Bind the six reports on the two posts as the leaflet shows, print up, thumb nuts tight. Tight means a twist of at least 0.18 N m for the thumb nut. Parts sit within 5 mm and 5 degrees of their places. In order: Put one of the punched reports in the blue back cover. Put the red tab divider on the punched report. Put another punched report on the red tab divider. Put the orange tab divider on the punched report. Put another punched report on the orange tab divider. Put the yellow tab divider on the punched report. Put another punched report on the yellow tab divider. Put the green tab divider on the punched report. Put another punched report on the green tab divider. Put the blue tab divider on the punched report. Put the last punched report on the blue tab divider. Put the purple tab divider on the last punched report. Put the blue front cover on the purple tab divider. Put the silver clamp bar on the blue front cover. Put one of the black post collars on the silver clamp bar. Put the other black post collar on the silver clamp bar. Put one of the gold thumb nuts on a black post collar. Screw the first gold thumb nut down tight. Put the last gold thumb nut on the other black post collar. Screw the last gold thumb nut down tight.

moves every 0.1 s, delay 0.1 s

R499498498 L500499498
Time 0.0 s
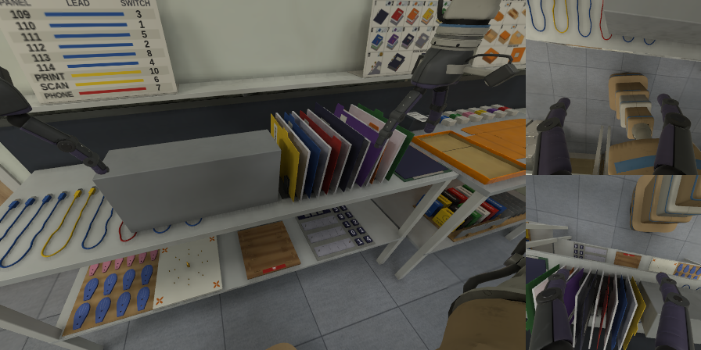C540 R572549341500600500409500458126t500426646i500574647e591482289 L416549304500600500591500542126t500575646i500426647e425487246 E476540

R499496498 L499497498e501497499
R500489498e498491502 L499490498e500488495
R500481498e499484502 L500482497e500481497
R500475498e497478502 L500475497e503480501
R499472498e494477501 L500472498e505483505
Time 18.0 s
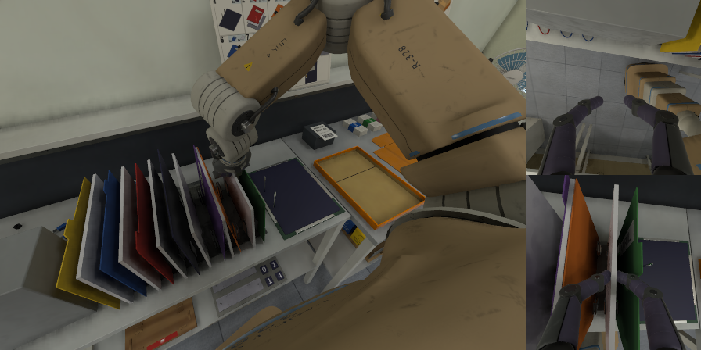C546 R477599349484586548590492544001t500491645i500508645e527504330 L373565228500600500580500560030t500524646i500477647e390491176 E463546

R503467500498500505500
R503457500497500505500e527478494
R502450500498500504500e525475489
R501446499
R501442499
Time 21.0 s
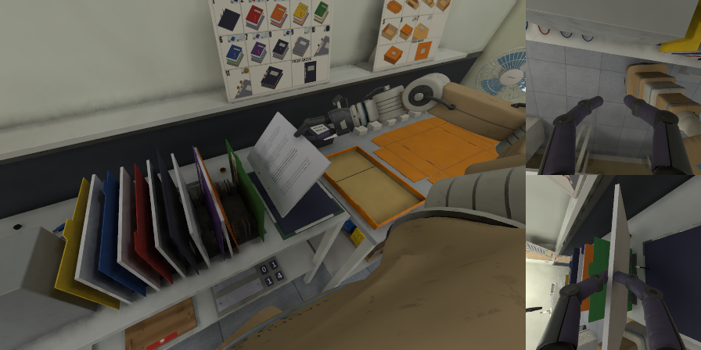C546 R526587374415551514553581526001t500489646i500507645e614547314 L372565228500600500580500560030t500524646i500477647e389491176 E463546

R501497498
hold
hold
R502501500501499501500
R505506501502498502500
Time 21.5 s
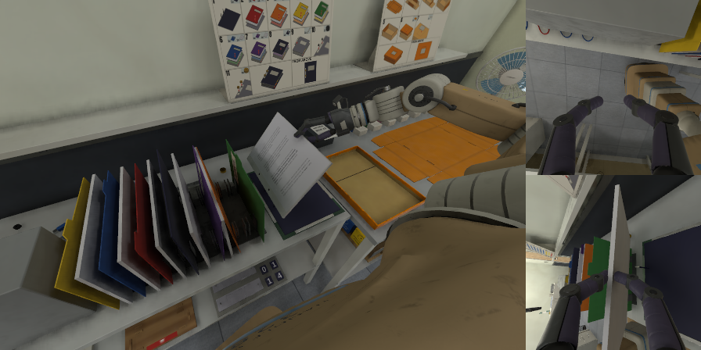C546 R527588374415551514553581526001t500490646i500507645e614547314 L372565228500600500580500560030t500524646i500477647e389491176 E463546

R507508501501498502500
R507507500501499501500
R505504500
R505503500500500501500
R509508503498500501500
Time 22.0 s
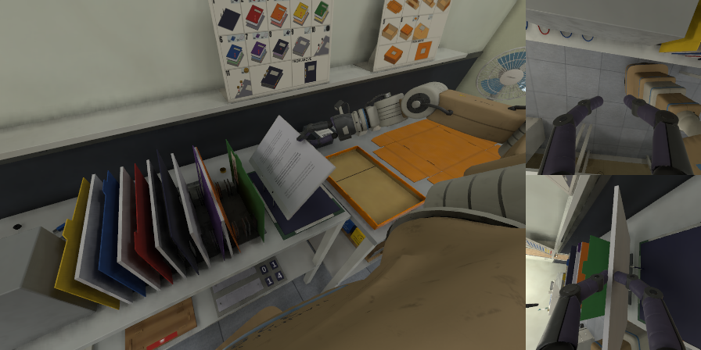C546 R530592375414549514551581529001t500489646i500507645e614547313 L372565228500600500580500560030t500524646i500477647e389491176 E463546

R516514506497500501500e497492505
R519517508496500502500e495490508
R519520508496501502500e495492510
R518522507496501502500
R516523506496501502500
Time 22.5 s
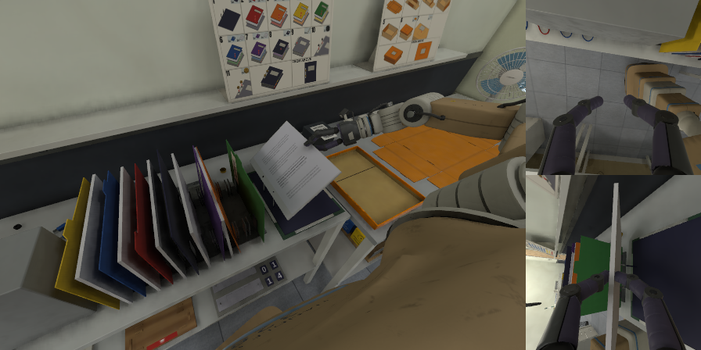C546 R538602379413548511549584524001t500490645i500507645e612544318 L372565228500600500580500560030t500524646i500477647e389491176 E463546

R512519505496501501500
R510517504497501501500
R508516503498501501500
R507516502498501500500
R506515502498501500500e489511509
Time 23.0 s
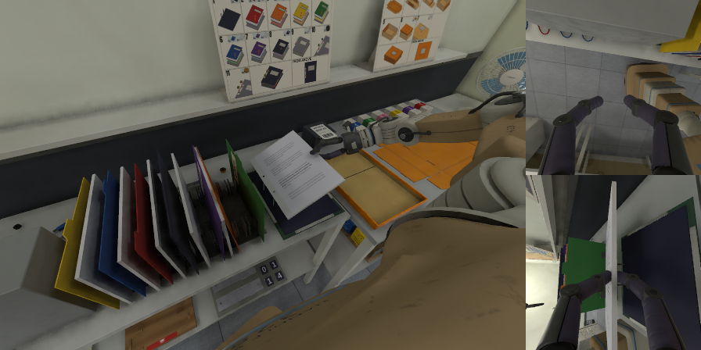C546 R544612382412546508547586518000t500491645i500508646e607545323 L372565228500600500580500560030t500524646i500477647e389491176 E463546

R505515502499501501500e489517507
R505516501i500469481e488520507
R505516500
R503516500500500500500
R503514500
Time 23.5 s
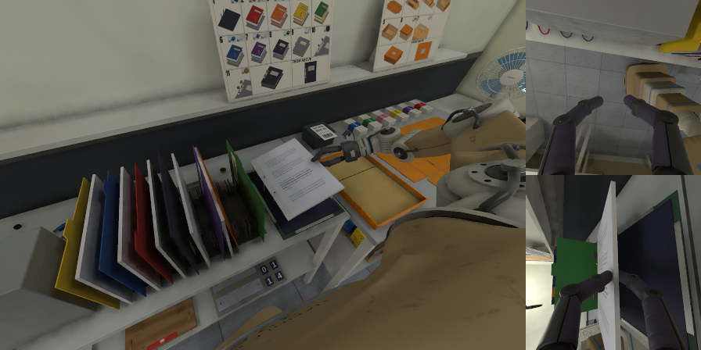C546 R546623383411546508547587515001t500492644i500509646e600556328 L372565228500600500580500560030t500524646i500477647e389491176 E463546

R502508499500501500500
Rt500518490i500468479
hold
R501497499
R501499499
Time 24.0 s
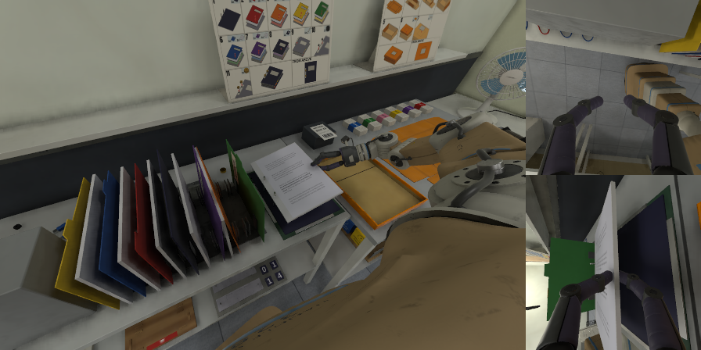C546 R547626383411546508546587514001t500492644i500509647e599559328 L372565228500600500580500560030t500524646i500477647e389491176 E463546

R501508499502500497500
R500518499503499494500
R500523499503499493500
R500523499503500493500
R501519499503500494500
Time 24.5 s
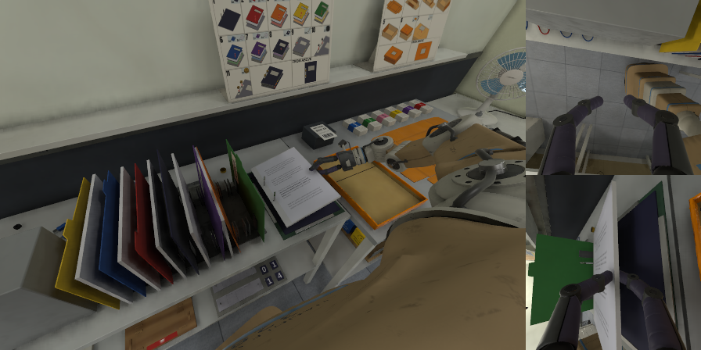C546 R546635383415552509553583518001t500492644i500510647e596562329 L372565228500600500580500560030t500524646i500477647e389491176 E463546

R501513500503500495500
R502507499
R501501499t500517491
hold
hold
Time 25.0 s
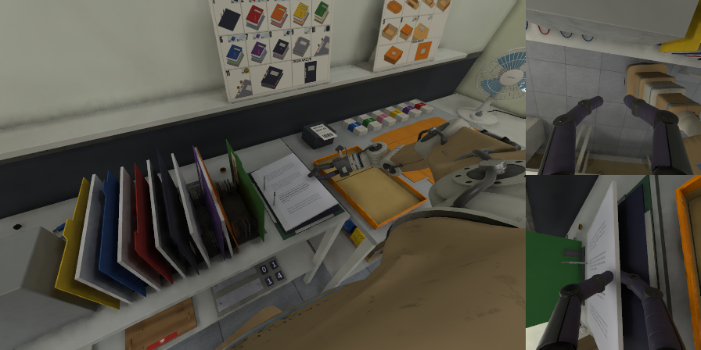C546 R546641383418556511557580520001t500493644i500510647e594563329 L372565228500600500580500560030t500524646i500477647e389491176 E463546

R501499499501499498500t500512494i500474485
R502499500t500504498i500490496
R504497502502499496500t500499500i500501500
R507496503504499493500t500497500i500503500
R509495504504499492500t500496500i500504499
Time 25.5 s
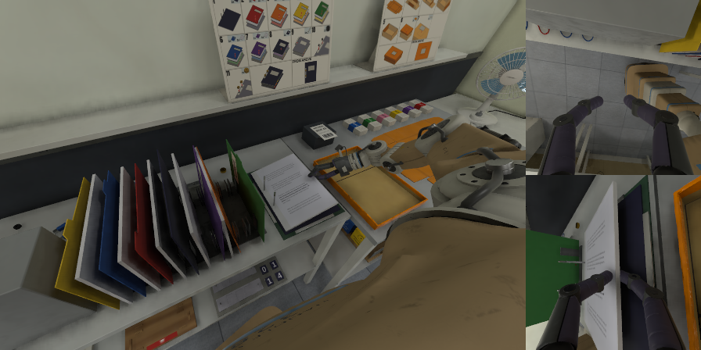C546 R548641384421560511561576523007t500491644i500514648e595559331 L372565228500600500580500560030t500524646i500477647e389491176 E463546

R508496502504499492500t500491501i500506498
R504498500502500495500t500493501
Rt500496502i500503500
Rt500498501
hold
Ri500499500
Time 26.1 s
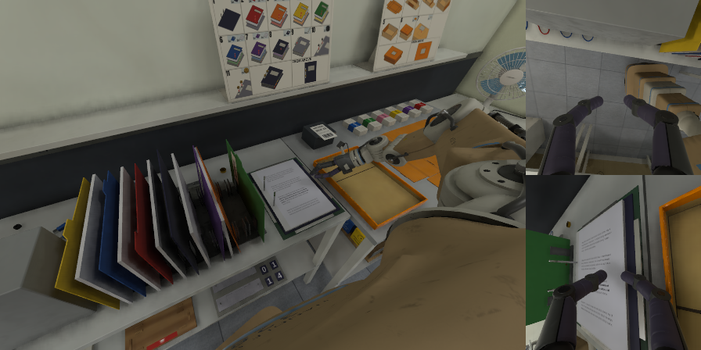C546 R550641385426566513567570526021t500482646i500519647e595554331 L372565228500600500580500560030t500524646i500477647e389491176 E463546

hold
R499497498
R498497497
hold
hold
R501481500e512486494
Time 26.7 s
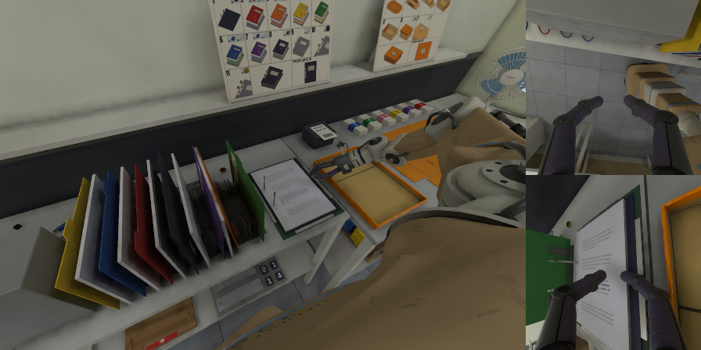C546 R550640385426566513567570526020t500481646i500518647e596553331 L372565228500600500580500560030t500524646i500477647e389491176 E463546

R501464501501500500500t500501500i500498500e522474487
R491457494502500497500t500504499i500493498e526474482
R477457488504499494500t500499500i500499500e524482479
R464459480505498490500t500503499i500495498
R457459476506498487500t500499501i500501501
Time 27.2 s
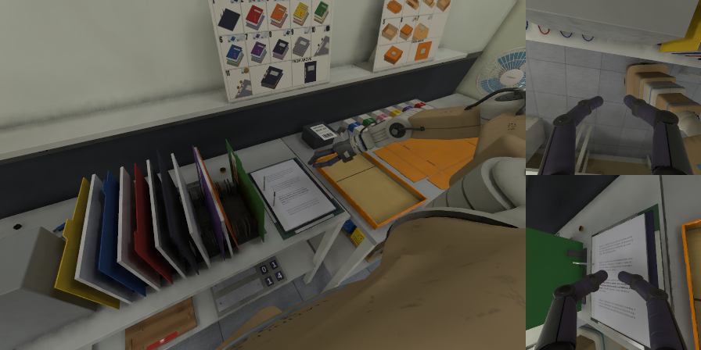C546 R541621381431570517572563530015t500483645i500515646e608543322 L372565228500600500580500560030t500524646i500477647e389491176 E463546

R454457475507498486500t500503499i500496499
R454458476508499486500t500502501i500500501
R452458476508499486500t500503499i500496499
R454459476508499487500t500502501i500500501
R454459476508499487500t500503499i500495499
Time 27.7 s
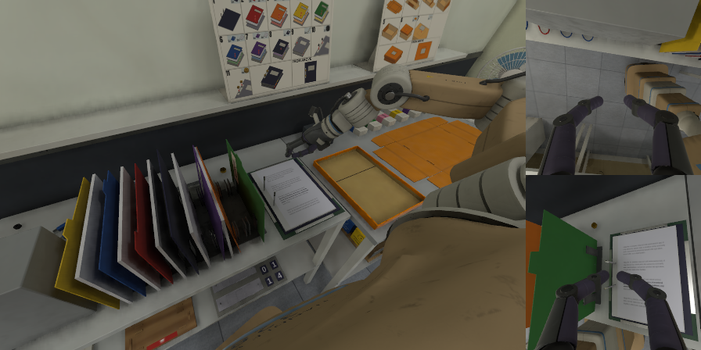C546 R518599369450582528584538539009t500487645i500512646e602536328 L372565228500600500580500560030t500524646i500477647e389491176 E463546

R452460475507499487500t500501501i500500501
R451469475506500489500t500502499i500496499
R449477474506500490500t500499501i500501501e423451519
R449488473504499492500t500500501e422452506
R449495473503499494500i500502501e422460496
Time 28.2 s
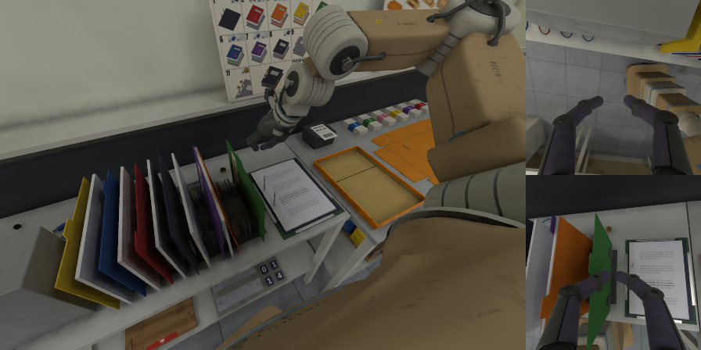C546 R492585356466586538589516543006t500488646i500510646e566513340 L372565228500600500580500560030t500524646i500477647e390491176 E463546

R449500472503500495500e423474490
R448502472503500495500e423480482
R449504473503499495500e427486475
R450503474503499496500e433494471
R449503473503499496500
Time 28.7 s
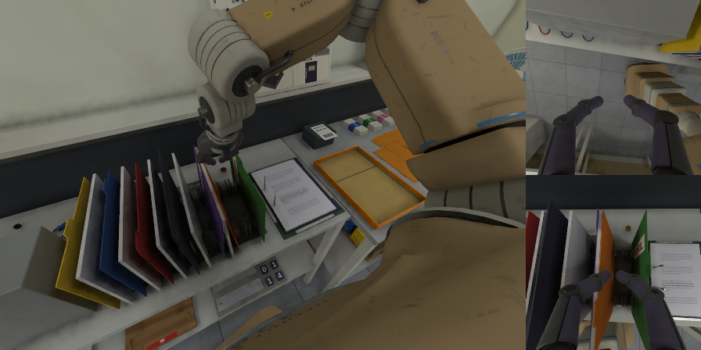C546 R464587342475587543590504544007t500488647i500511647e526503329 L372565228500600500580500560030t500524646i500477647e390491176 E463546

R454502475503499496500e445504465
R472501483e466502475
R491500494
hold
R503499501
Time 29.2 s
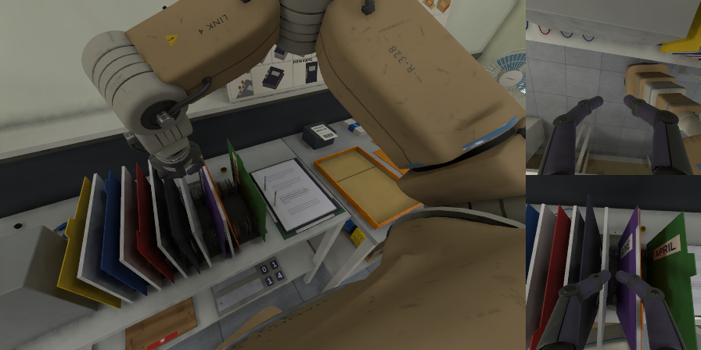C546 R451588336478587545590499544007t500488647i500511647e512503319 L373565228500600500580500560030t500524646i500477647e390491177 E463546

hold
hold
R502498499
R503499500
R503499501
